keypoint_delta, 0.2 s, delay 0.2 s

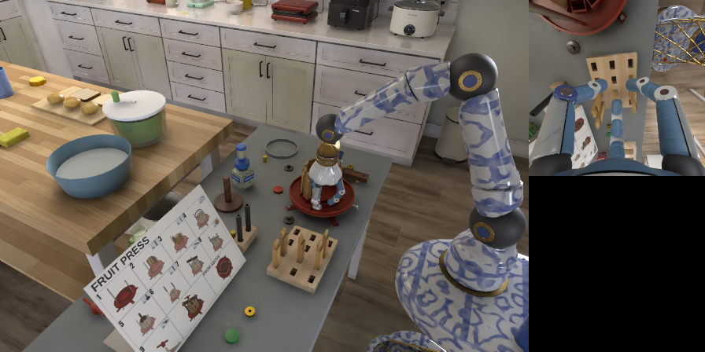R 165 736 838, 1 100 3, 45 2 -89, 31, tips 0 -24 147, 21 12 146, -20 12 147. Base. Camera 1703, -1 61 79, 100 1 0

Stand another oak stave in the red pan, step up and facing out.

R449512421477501476518499514t500499500i500500500m500500500 B500500500
